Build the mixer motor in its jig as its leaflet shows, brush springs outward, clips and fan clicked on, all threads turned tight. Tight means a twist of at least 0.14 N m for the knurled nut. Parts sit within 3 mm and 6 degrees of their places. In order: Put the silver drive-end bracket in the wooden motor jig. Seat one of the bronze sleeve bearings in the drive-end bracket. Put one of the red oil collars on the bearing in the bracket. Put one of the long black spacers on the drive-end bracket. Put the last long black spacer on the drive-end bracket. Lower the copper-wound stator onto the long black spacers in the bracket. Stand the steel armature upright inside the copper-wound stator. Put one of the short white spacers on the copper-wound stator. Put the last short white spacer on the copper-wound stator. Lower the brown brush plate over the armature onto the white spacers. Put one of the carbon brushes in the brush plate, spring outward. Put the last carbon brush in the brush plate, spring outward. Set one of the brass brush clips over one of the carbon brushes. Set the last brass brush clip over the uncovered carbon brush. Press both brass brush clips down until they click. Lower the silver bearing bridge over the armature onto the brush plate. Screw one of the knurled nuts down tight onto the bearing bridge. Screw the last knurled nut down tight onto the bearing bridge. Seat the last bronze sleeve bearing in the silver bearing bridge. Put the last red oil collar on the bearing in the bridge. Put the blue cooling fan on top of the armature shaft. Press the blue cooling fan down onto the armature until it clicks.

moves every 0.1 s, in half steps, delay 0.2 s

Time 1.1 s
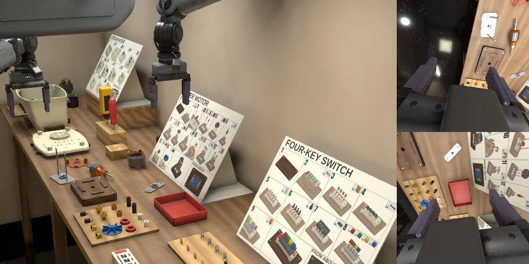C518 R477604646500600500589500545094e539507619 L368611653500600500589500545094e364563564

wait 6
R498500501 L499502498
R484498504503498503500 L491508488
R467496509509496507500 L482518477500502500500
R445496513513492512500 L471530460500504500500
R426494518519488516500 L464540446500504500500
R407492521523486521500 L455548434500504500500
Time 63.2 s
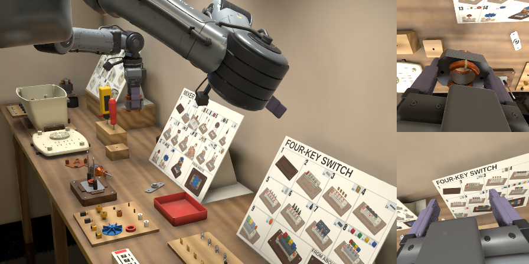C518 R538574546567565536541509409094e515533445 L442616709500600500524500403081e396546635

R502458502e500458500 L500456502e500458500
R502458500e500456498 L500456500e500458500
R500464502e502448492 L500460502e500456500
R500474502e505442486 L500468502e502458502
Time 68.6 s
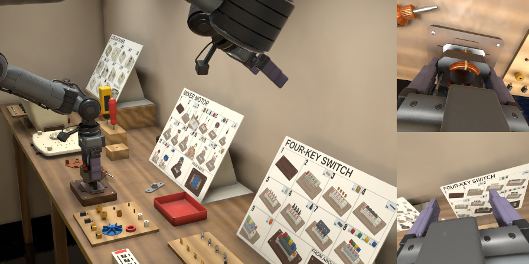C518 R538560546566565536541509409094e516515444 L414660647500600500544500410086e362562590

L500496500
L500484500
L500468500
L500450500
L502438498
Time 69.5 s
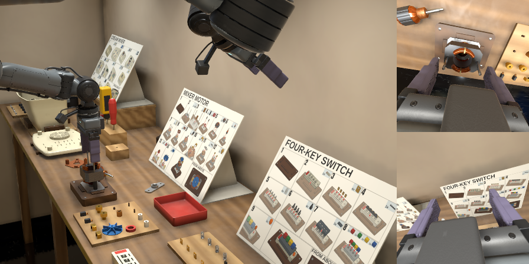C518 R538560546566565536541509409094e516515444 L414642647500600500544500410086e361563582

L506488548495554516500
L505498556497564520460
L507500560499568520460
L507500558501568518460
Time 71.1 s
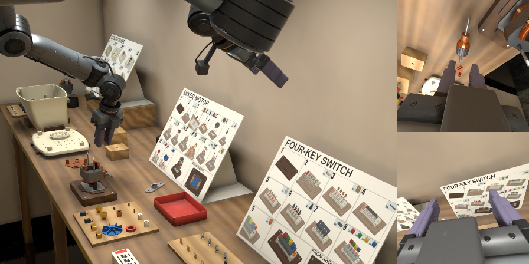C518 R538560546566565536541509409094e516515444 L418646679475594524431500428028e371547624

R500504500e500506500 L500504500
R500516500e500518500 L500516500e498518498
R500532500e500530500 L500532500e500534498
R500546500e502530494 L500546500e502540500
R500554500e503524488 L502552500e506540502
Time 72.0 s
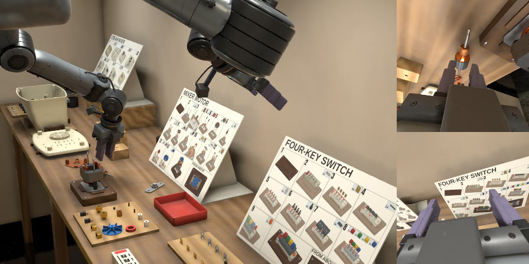C518 R538574546567565536541509409094e516526442 L418660679475594523431500428028e372560623

R500520500e497550512 L500520500e492534500
Re498526508
hold
hold
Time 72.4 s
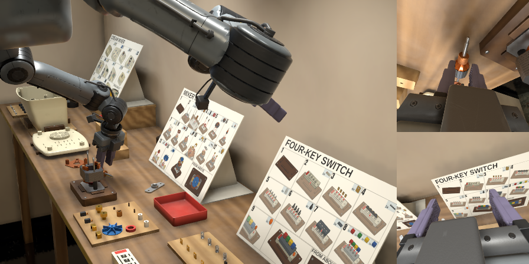C518 R538579546566565537541509409094e516535444 L418665679475594524431500428028e371567623

hold
hold
L500512500
L500524498
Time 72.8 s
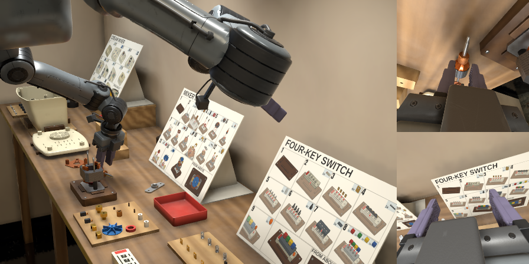C518 R538579546566565536541509409094e516535444 L418665679475594524431500428028e371567623

R500500500 L502532498
L500536498
L500532500
L500524500502500498500
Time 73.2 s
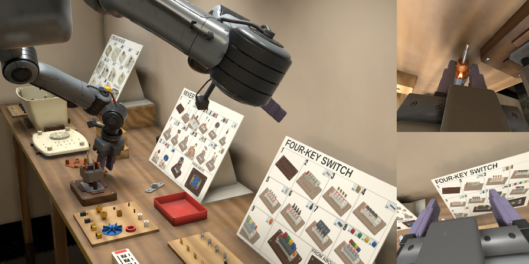C518 R538579546567565536541509409094e516535444 L418672679475594523431499428028e376566623

L500512500
L498502500500500500500
L500500500
L502500500500500500482
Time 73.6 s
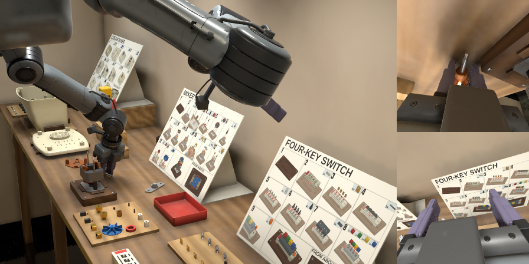C518 R538579546566565536541509409094e516535444 L418675679475594524431500428028e378566623

hold
L500500500
hold
hold
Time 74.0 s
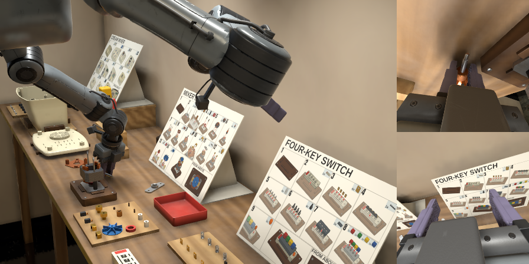C518 R538579546566565536541509409094e516535444 L418675679475594524431500428022e378566623

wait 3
R500496500e500494500 L500496500
R500484500e500482500 L500484500e500482500
R500466500e500470502 L500466502e500468500
R500452502e498470508 L502450504e494460500
R500448502e495478514 L502440502e486458501
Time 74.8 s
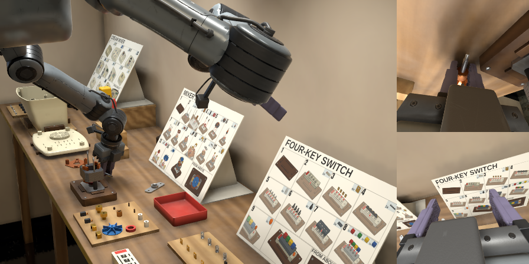C518 R538575546567565536541509409094e516531444 L418671679476594523431500428022e378563623

R498454502e498474510 L500448502e490460502
R500462500e500464502 L498458502e500460500
R500462500e500462500 L500462498e502460500
R500466500e502452494 L500464500e506460498
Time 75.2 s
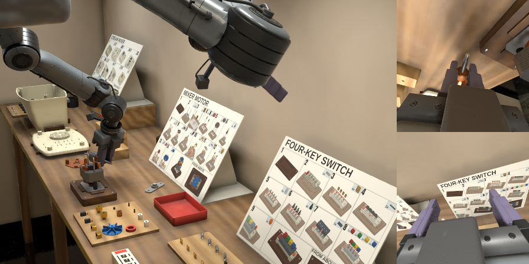C518 R538566546566565537541509409094e515525445 L418661679476594524431500428022e376554623

R500480502e505446486 L500476502e512466499
hold
hold
L500498502502500502500
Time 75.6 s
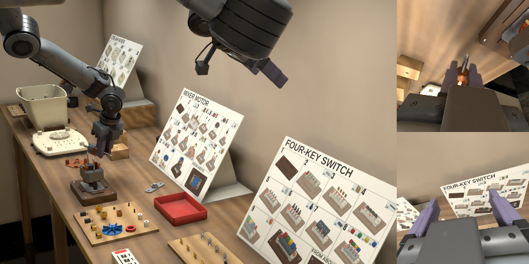C518 R538560546567565536541509409094e516515444 L418656679476594523431500428022e378547623

hold
hold
L498482492502492500500
L495468484500484498500
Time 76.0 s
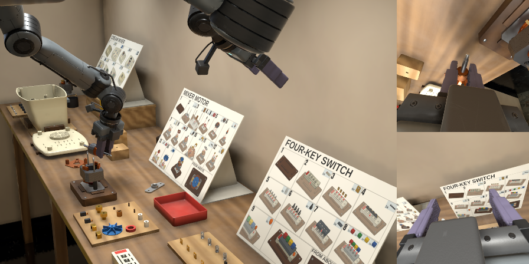C518 R538560546566565536541509409094e516516444 L418656679475594524431500428022e378547623

L493462480490480490500
L497460476483478479500
L499458474479474471500
L499458470478472465500
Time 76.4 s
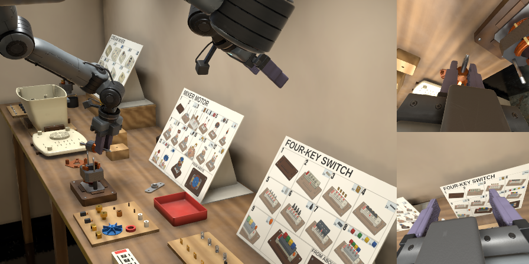C518 R538560546566565536541509409094e516516444 L418649675479596516440501420022e369550620

L501456470478472461500
L501454470480472459500
L501452472482474459500
L501452472484474457500
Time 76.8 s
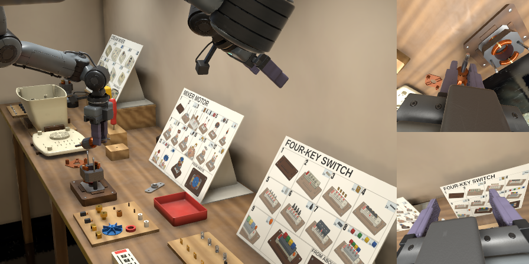C518 R538560546566565537541509409094e516516444 L418640668505600499459501409022e362555611

L503452474486472455500
L503452472488472455500e472514451
L503450474490472455500e456508450
L501448478494472454500e444504447
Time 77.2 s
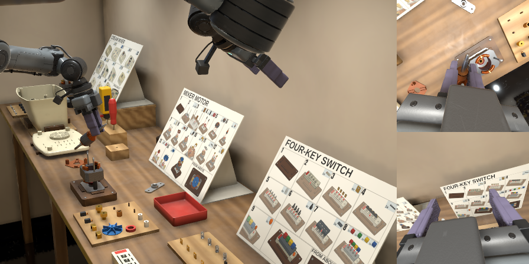C518 R538560546566565537541509409094e516516444 L418629662539592492479501402022e357558600

L501446478496472454500e443502437
L501448478498472454500e447500431
L501460480502472452500e462502424
L499476480504472452500e488506417
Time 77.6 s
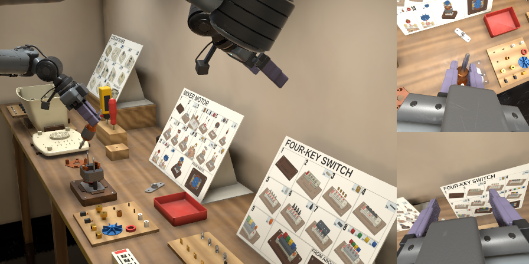C518 R538560546566565536541509409094e516515444 L419618657569573501501500400022e345559587

L497494480506472454500
L497508480508470458500
L491526480507468470500
L489540477505466484500
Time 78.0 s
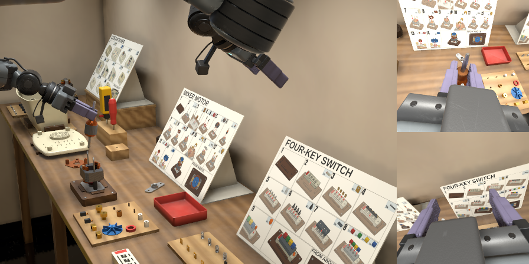C518 R538560546566565536541509409094e516516444 L418615653587545520522500402022e346560569

L491536482502472494500
L495524488500482498500
L496510498
hold
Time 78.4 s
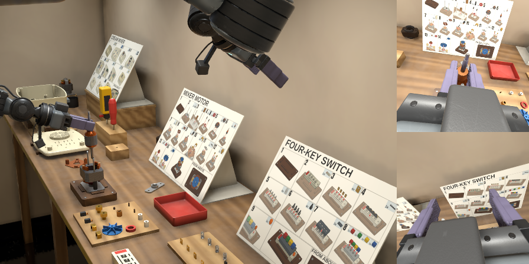C518 R538560546567565536541509409094e516516444 L416622648585534540543500410022e352560557

L502500500
hold
hold
hold
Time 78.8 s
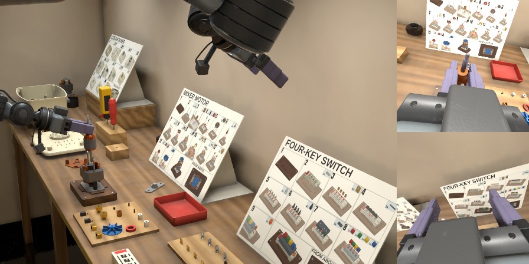C518 R538560546566565536541509409094e516516444 L416623648584534542544500410022e352560557

L498512500
L498528500
L498540500500498498500
L498544500
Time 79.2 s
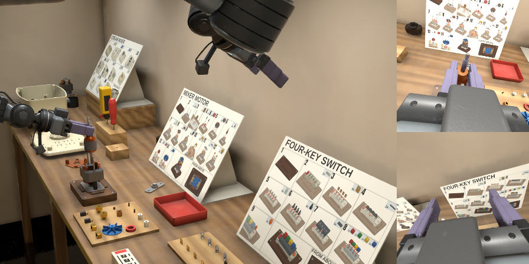C518 R538560546566565536541509409094e516516444 L416626648584534542544500410022e352560559

L498538498
L498528500
L498514500
hold
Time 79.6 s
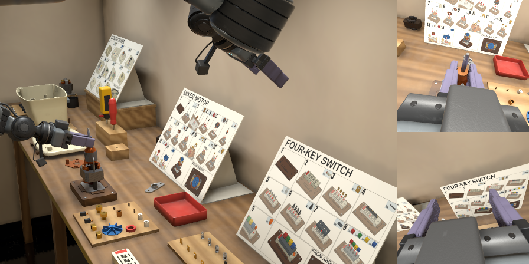C518 R538560546566565536541509409094e516516444 L416635648584533542545499411022e352561564

L500498500
hold
L498500500
L500506500
L500512502502502500500
R500500500 L500514502
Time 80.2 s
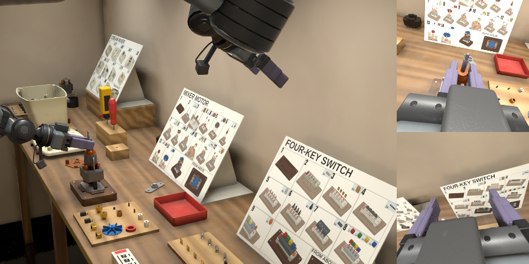C518 R538560546566565536541509409094e516516444 L415636648584534542545499411022e352561565

L500514502
L500518498
L498522500
L500528502
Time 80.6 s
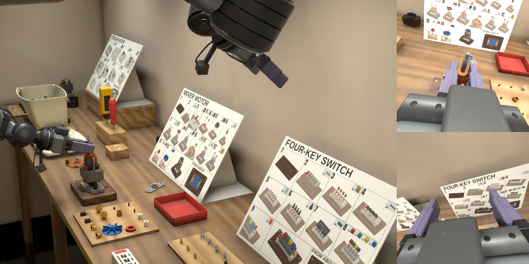C518 R538560546566565536541509409094e516516444 L416640648584533542544500410022e352561569

L502532502
L500526500
L500516500
L500508500
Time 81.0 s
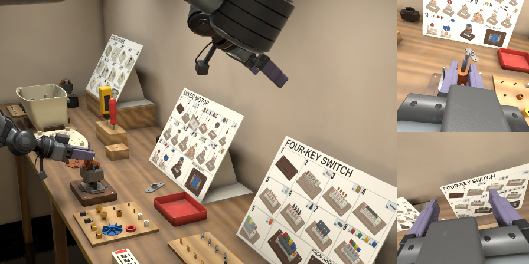C518 R538560546566565536541509409094e516516444 L416647648584533542544500410022e353562576

hold
hold
L500500500500500500510
L500500500500500500509
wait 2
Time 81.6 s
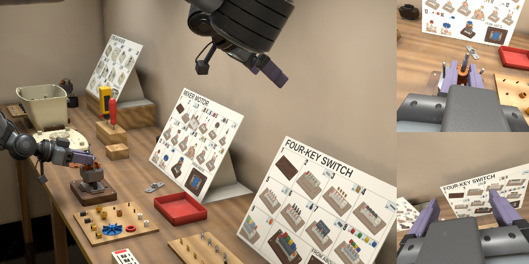C518 R538560546566565536541509409094e516516444 L416648648584534542544500410022e353562577

hold
hold
L498500500
L486496493
L475488487
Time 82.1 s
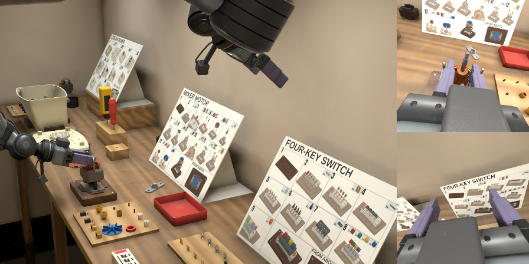C518 R538560546566565536541509409094e516516444 L416648648584533542544500410031e353562577

L471476481e488496457
L477462479498502504500
L497442476496506510500
L515430473493510518495
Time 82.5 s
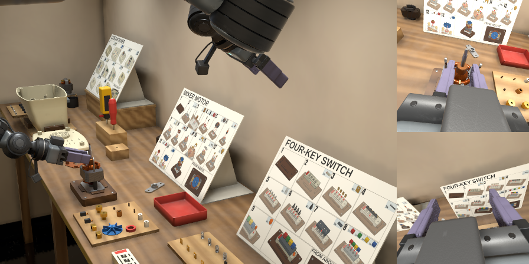C518 R538560546566565537541509409094e516515444 L410642644584535541544500410031e350561568

L534454468489514525500
L544490462486518531500
L546514460488520535500
L544528456490520538500
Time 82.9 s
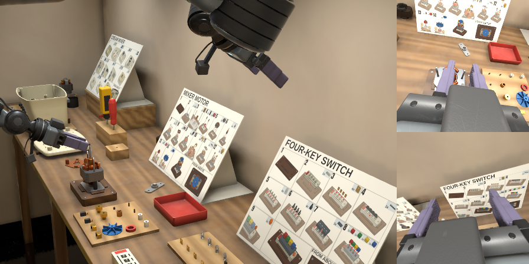C518 R538560546566565536541509409094e516515444 L415633638581550531536500407031e350559554

L544534454490520538500e524504497
L546536456490520538500
L546538456492520538500
L544540456494520538500
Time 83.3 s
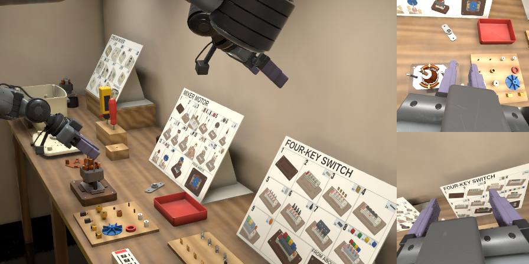C518 R538560546566565536541509409094e516515444 L425639628567573515521500402026e354559554

L542540456496520538500
L542538458498520538500
L540536458498520540500
L540536460500520540500
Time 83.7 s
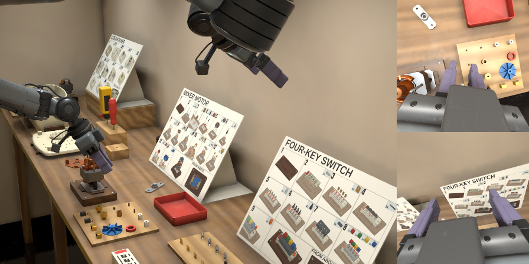C518 R538560546567565536541509409094e516515444 L435648619544590503506500400026e359561558

L542536460502520538500
L540536460502520538500
L544536458504522532500
L548538458505522524500
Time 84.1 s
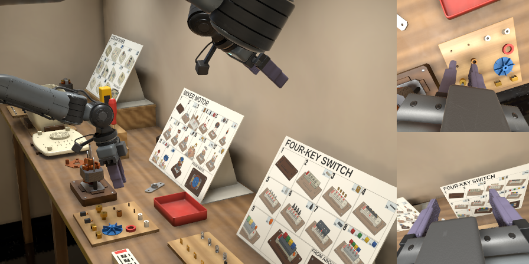C518 R538560546567565536541509409094e516515444 L444657609516599498490500401026e367563571

L548538458503520514500
L548534462502520504500
L535526472500514500500
L523516481498508500500
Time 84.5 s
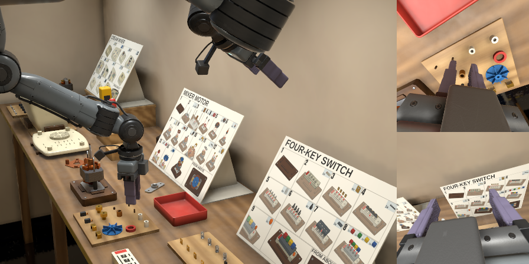C518 R538560546567565536541509409094e516515444 L454665601500600500474500403026e382562578

L512508491
L504502498500502500500
hold
hold
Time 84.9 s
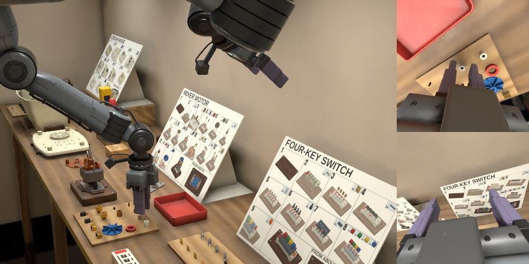C518 R538560546567565536541509409094e516515444 L458668597500600500468500405026e387561579

L500510500
L500518498
L502518498
L500516500
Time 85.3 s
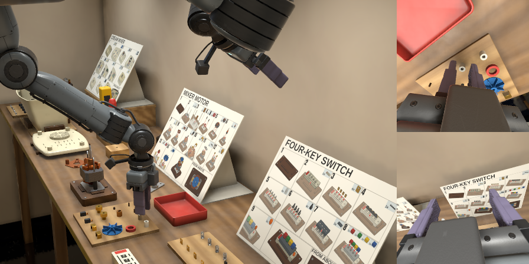C518 R538560546566565536541509409094e516515444 L458670597500600500468500405026e388561579

hold
hold
hold
L500502500500500500475
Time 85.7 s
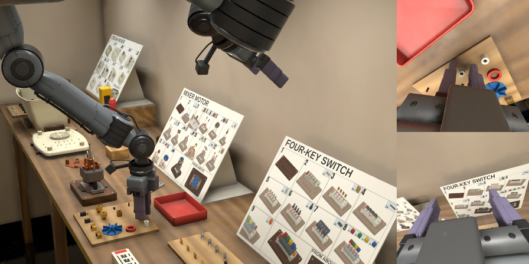C518 R538560546566565536541509409094e516515444 L459672597500600500468500405026e390560580

hold
hold
hold
hold
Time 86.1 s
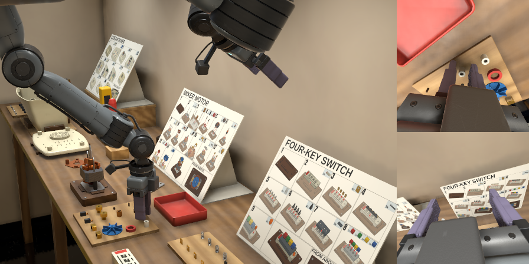C518 R538560546566565536541509409094e516515444 L459672597500600500468500405023e391560580

hold
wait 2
L500484500
L498468502500498500500
L489458512500486500500
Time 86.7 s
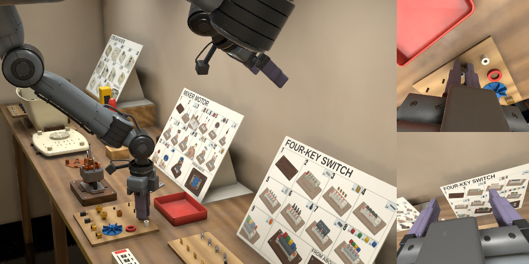C518 R538560546566565536541509409094e516515444 L459672597500600500468500405012e389560580

L479452523500472500500
L466454540500456500500
L455458554500440500500
L449458560500432500500
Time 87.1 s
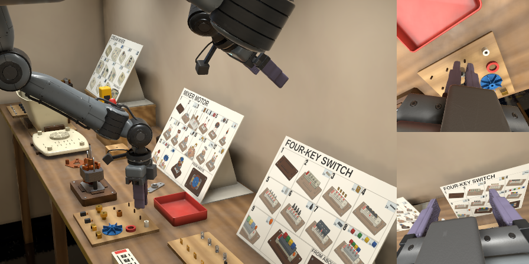C518 R538560546566565537541509409094e516515444 L456662601500600500483500402012e379562576

L449458560500430500500
L449460562500430500500
L451460562500430502500
L449458560500430502500
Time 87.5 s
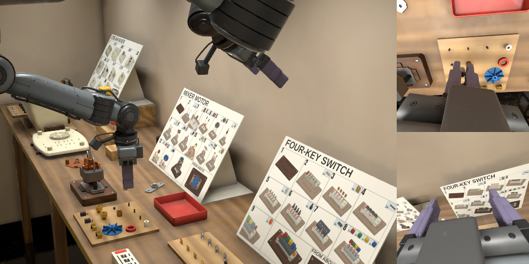C518 R538560546566565537541509409094e516515444 L445653614501600500533500406012e372563570

L451458560500432500500
L451458560500432500500
L449458560500432502500
L449458560500432502500
